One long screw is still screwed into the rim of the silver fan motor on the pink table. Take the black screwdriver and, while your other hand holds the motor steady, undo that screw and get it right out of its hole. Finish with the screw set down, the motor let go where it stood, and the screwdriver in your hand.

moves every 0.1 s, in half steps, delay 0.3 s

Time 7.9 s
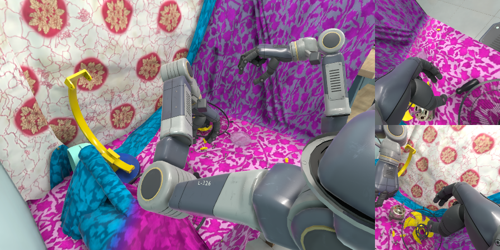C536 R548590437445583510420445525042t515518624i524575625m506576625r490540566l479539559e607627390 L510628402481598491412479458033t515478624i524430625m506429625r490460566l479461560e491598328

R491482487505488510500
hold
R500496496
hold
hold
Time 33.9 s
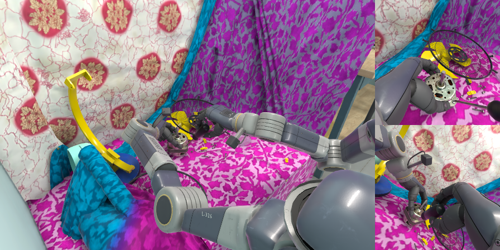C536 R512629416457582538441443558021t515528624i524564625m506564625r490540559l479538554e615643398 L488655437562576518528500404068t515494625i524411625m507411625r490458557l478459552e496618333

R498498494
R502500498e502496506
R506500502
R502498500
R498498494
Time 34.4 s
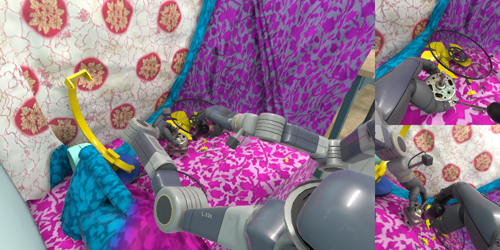C536 R512629415457582538441443558021t515528624i524564625m506564625r490540559l479538554e614643398 L488655437562576518528500404068t515494625i524411625m507411625r489457556l478458551e496618333

R500500498
R504500502
R502500498
R498498494
R500498498
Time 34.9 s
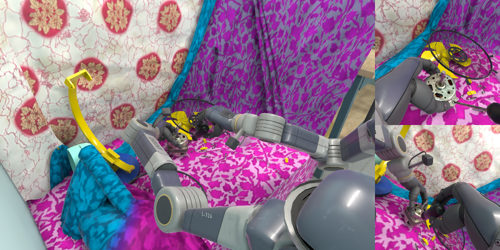C536 R512629415457582538441443558021t515528624i524564625m506564625r490540559l479538554e615643399 L488655437562576518528500404068t515494625i524411625m507411625r489457556l478458551e496618333

R506500502
R504500498
R498498494
R500498498
R504500502
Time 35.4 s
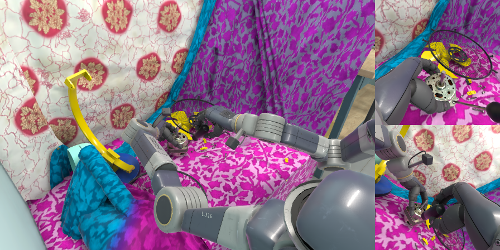C536 R512630416457582538441443558021t515528624i524564625m506564625r490540559l479538554e615643398 L488655437562576518528500404068t515494625i524411625m507411625r489457556l478458551e496618333

R502500500
R498498496
R500498498
R504500502
R504500500
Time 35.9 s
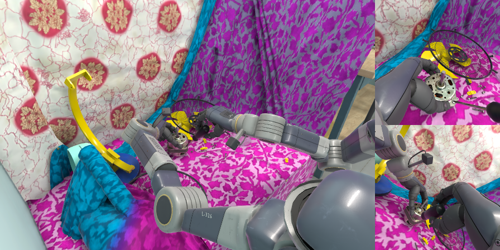C536 R512630415457582538441443558021t515528624i524564625m506564625r490540559l479538554e615643398 L488655437562576518528500404068t515494625i524411625m507411625r489457556l478458551e496618333

R500498498498500500500
R490492507490500491500
R483484517483502483500
R479482519477508483500
R479484517475516485500
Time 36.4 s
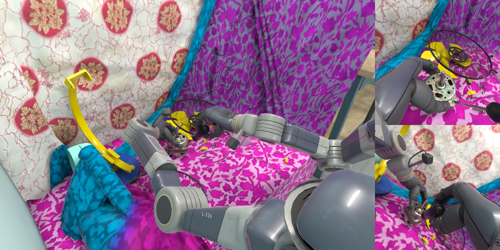C536 R512630416457583537441444558021t515528624i524564625m506564625r490540559l479538554e615643398 L488655437562576518528500404068t515494625i524411625m507411625r489457556l478458551e496618333

R483486515475524489500
R485488515476530493500
R489490509482532497500e452468505
R496494504490528501500
R500496500498502498500
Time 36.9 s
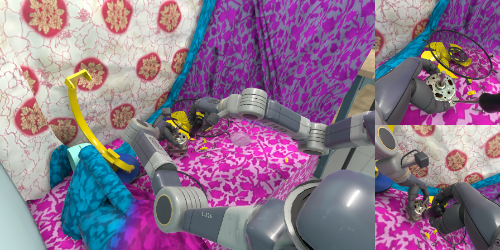C536 R507626420473594522443466575021t514528624i524564625m506564624r490540559l479538554e599632407 L488655437562576518528500404068t515494625i524411625m507411625r489457556l478458551e496618332

R500498500504472492500
R500498502507458490500
R500498502507456490500
R498498504507456490500
R496498504505456488500
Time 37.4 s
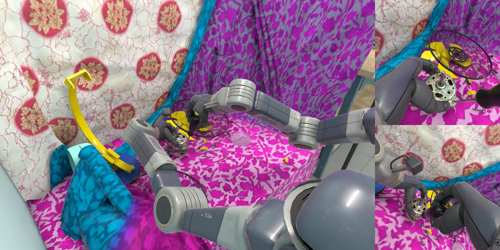C536 R505625422478596517447474581021t514528624i524563625m506564624r490540559l479538554e593628408 L488655437562576518528500404068t515494625i524411625m507411625r489457556l478458551e496618332

R496498504505456488500e517482523
R496498506503462490500
R487496515491490487500
R475494525481520485500
R466496530477532483500
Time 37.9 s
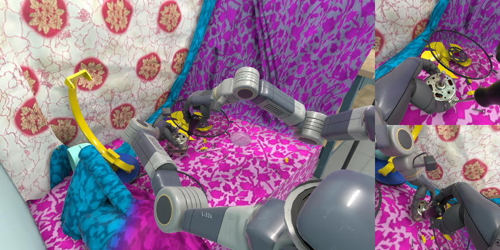C536 R504625423482597514416477550021t514528624i524563625m506564624r490540559l479538554e599625413 L488655437562576518528500404068t515494625i524411625m507411625r489457556l478458551e496618332

R468498530479532483500
R481500519487530489500
R496500506496526498500
R511500491506522506500
R521500479511520511500
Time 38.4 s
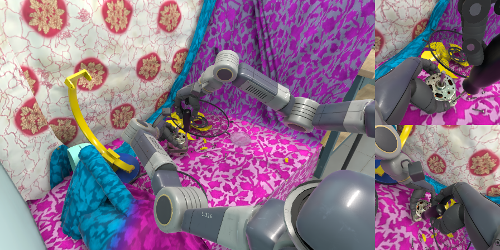C536 R498624429496600499421498562020t514528623i524563625m506564624r490540559l479538554e588614415 L488655437562576518528500404068t515494625i524411625m506411625r489457556l478458551e496618333

R521500479511522513500
R517502483509526511500e508516494
R511502489504526506500
R504500494500522504500
R500500500500496498500
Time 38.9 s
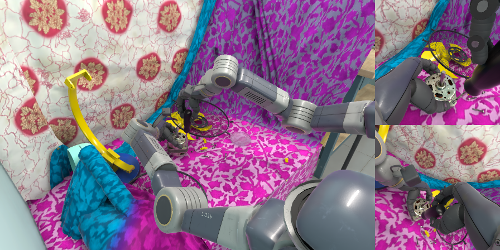C536 R500624427491600503437492577020t514528623i524564625m506564624r490540559l479538554e588617413 L488655437562576518528500404068t515494625i524411625m507411625r489457556l478458551e496618332

R498500504498468494500
R493500510497452490500
R487500513495452488500
R483500517491480489500
R483500515490510491500
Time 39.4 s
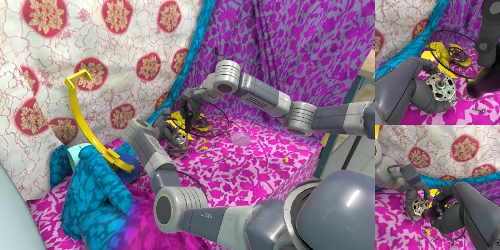C536 R501624426490599505439490579020t514528623i524564625m506564624r490540559l479538554e588617413 L488655437562576518528500404068t515494625i524411625m507411625r489457556l478458551e496618333

R490500505494514496500
hold
hold
hold
R502502500500492500500
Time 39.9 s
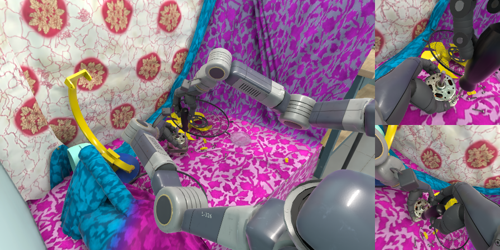C536 R497624430498600497429500570020t513528623i524564625m506564624r490540559l479538554e585612414 L488655437562576518528500404068t515494625i524411625m507411625r489457556l478458551e496618332

R502502500500484500500
R502502500500474500500
R500502498500466500500
R500502500500458500500e515498511
R500502500500448500500
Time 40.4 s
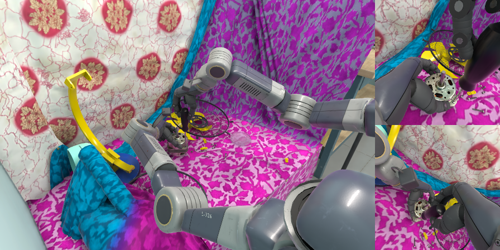C536 R497624430498600497425500566020t514528623i524564625m506564624r490540559l479538554e586612415 L488655437562576518528500404068t515494625i524411625m507411625r489457556l478458551e496618332

R502502500500432500500
R502502500500420500500 Lt504457491i497522498
R500502500500414500500
R500502498502412502500
R506502496504412506500
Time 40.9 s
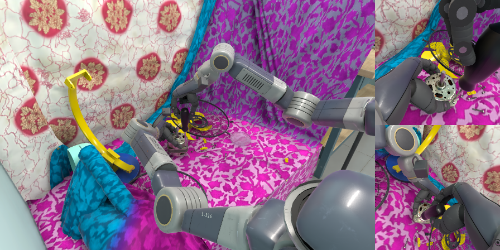C536 R497624430500600496403501525020t514528623i524564625m506564624r490540559l479538554e589611417 L488655437562576518528500404068t515494625i524411625m507411625r489457556l478458551e496618332

R516502495503416510500
R520504493505428514500
R522504493507444514500
R514500495503468510500
hold
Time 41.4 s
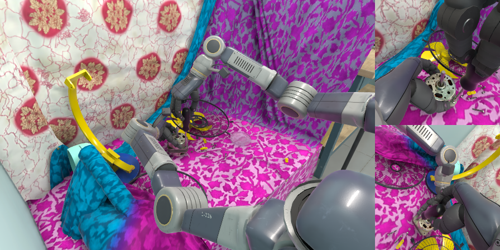C536 R498624430498600498415498447020t514528623i524564625m506564624r490540559l479538554e583602418 L488655437562576518527500404068t515494625i523411625m506411625r489457556l478458551e496618332

R502500496500498500500
hold
Rt500513496i499493498m500494498l499500500
Rt500505499i500497499m500498499l499500500
Rt500499500i500501500m500501500l501500500
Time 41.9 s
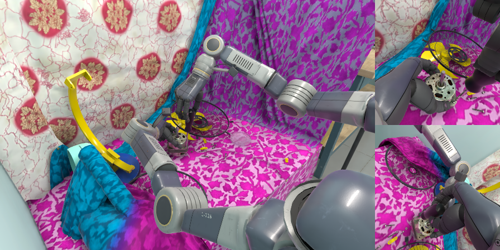C536 R501624429491600500432494427021t516528624i524564625m506563624r490540559l479538554e583602418 L488655437562576518527500404068t515494625i523411625m506411625r489457556l478458551e496619332

Rt500498500i500502500m500502500l501500500
Rt499497500i500503500m500503500 Lt503457491
Rt500496500i500504500m500505500
Rt499488500i500512500m500514500r500500502l500500503
Ri499512501m500513501
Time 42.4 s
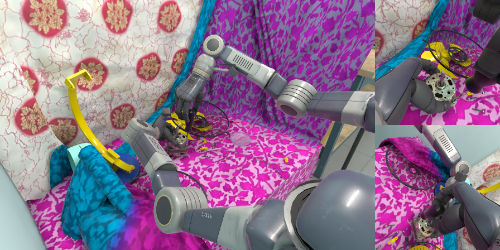C536 R501624429491600500432494427024t516526624i525566625m506564624r490540559l479538554e583602418 L488655437562576518527500404068t515494625i523411625m506411625r489457556l478458551e496619332

Ri499509500r500501504
Rr500500504
Rr500500504l501500501
Rt500499501m500501500r500500502l500500501
Rr500500502
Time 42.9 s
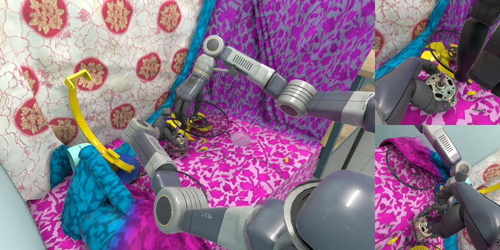C536 R501624429491600500432494427049t515515624i524579626m506579625r490540561l479538557e583602417 L488655437562576518528500404068t515494625i523411625m506411625r489457556l478458551e496619332

Rl500501501 Lt502457491i499521499
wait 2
R496498508500506500500t500503500i500499500m500499500l500501501
R489498517500516500500t500510499i499495500m500495499r500500498l500501499
R485500519498530500500t500504500i500498500m500498500r499500500l500500501
R485500519496542500500t500511498i500494499m500494499r500500498l500500499e514510505
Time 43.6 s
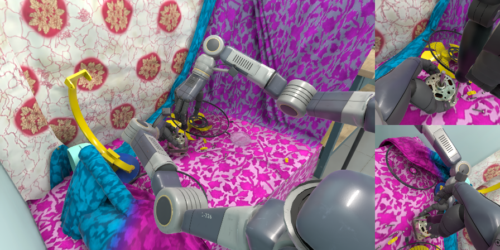C536 R501624429491600500432494427052t515513625i524580625m506580625r490540566l479539559e583602417 L488655437562576518528500404068t515494625i523411625m506411625r489457556l478458551e496619332

R489500517494548500500t500496500i500501500m500501500r500500501l500500501e520516507
R491500514492556498500
R496500508488572495500
R500498502486586493500
R500498498486592491500
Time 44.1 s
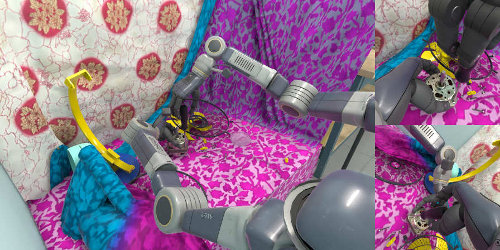C536 R497624435492600499413493451038t515523624i524575625m506575624r490540565l478539559e585603418 L488655437562576518528500404068t515494625i523411625m506411625r489457556l478458551e496619332

R500498498487594489500
R498498498489594487500m500500501
R498498500489594485500e466476492
R498498500491594483500
R500498500491592481500
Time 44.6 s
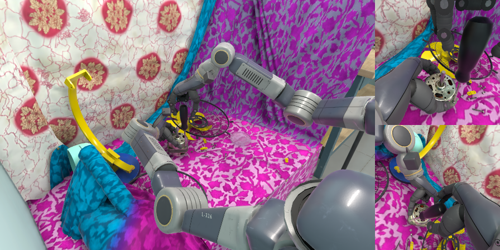C536 R496625436496600492404499529047t515516624i523578625m506578625r490540566l478539559e590611418 L488655437562576518528500404068t515494625i523411625m506411625r489457556l478458551e496619332

R500498498493578484500
R500498498497560488500 Lt501457491
R502500498498532492500
hold
R502500498500502500500
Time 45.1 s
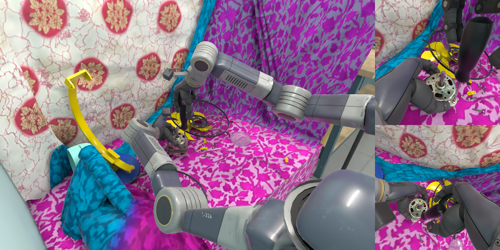C536 R496624436501599484460515590047t515516624i523578625m506578626r490540566l478539559e577603413 L488655437562576518528500404068t515494625i523411625m506411625r489457556l478458551e496619332

R502498498
hold
Rt500504500i500496500m500495500
Rt500512500i500488500m500487500
hold
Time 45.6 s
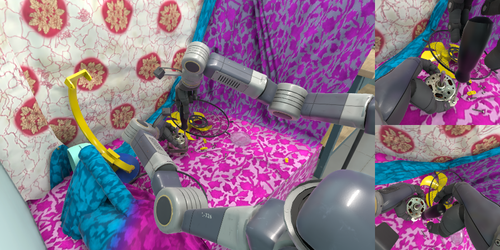C536 R496624436502599483474517595047t515516624i523578625m506578626r490540566l478539559e574601411 L488655437562576518528500404068t515494625i523411625m506411625r489457556l478458551e496619332

Rt500510500i500493500m500494499
Rt500503500i500496500m500496499
Rt500503499m500496499
Rt501515496i499491498m500490497r500500498l501500498
Rt503527490i498487495m499486494r500500497
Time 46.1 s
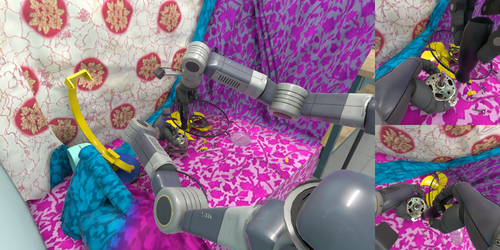C536 R496624436502599483474517595025t515527624i523567625m506567625r490540566l478539559e574601411 L488655437562576518528500404068t515494625i523411625m506411625r489457556l478458551e496619332

Rl501501497
Rt502524491i499488496m499487495r500500497
Rt502521493i499488497m500489496r500500497l501500498
Rt501519494l500500498
Rt501515496i498490498m501492498r500500497l500500498
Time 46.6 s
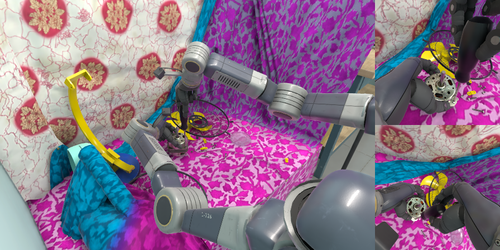C536 R496625436502599483474517595020t516529624i523565625m505563625r490540563l479540557e574601411 L488655437562576518528500404068t515494625i523411625m506411625r489457556l478458551e496619332

R502498496502494500500t500508498i499494498m501496499l500500498
R503498486508472504500t499507498m501497499r500501497l500501498
R505498476513446511500t499507498i499495498m501498499l500501498e545536522
R506498472517420511500t497507499i499495499r500501498l500501498e559540527
R505498474518402509500t497511497i499492498r500501498e559536525
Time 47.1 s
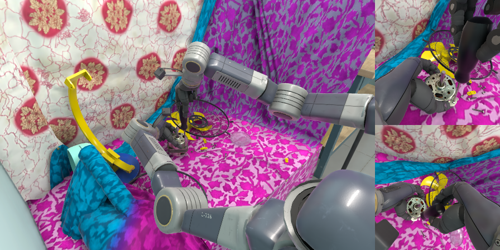C536 R496624435503599485470515594021t517528624i524565625m506562625r490540559l479540554e574601411 L488655437562576518528500404068t515494625i523411625m506411625r489457556l478458551e496619332

R505500480512394505500t496516496i499490498m500497500l500501499e551524521
R503500490506394502500i499493498m500494498r499501499
R502500498500396504500t495513496r499502499
R506500502498396504500t498509498i499494499m500497499
R512500507495398510500t498507498i499494499m500500499e491468510
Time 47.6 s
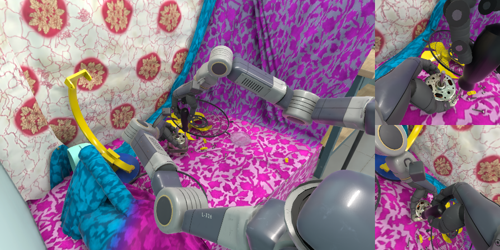C536 R497624430501600500408501540021t517528624i524564625m506563625r490541556l478542551e588610418 L488655437562576518528500404068t515494625i523411625m506411625r489457556l478458551e496619332

R517500511495402516500t498505499i499492499m500499500
R521498515495414518500t501494502i500503501m500505501r500497510l501497508
R519500511495426518500t501494502
R514500505497454514500l501498507
R506500500r500500502l500500502
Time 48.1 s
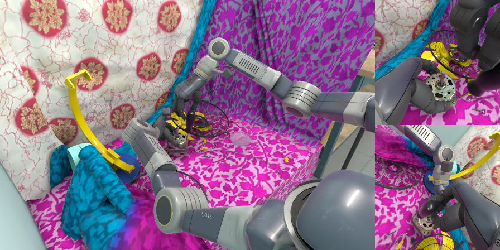C536 R499624432493600495414492449009t514535622i523559625m506560624r490543556l478542551e589605420 L488655437562576518528500404068t515494625i523411626m506411625r489457556l478458551e496619332

Rr500500501l500500501
hold
R502498498500500500500
hold
hold
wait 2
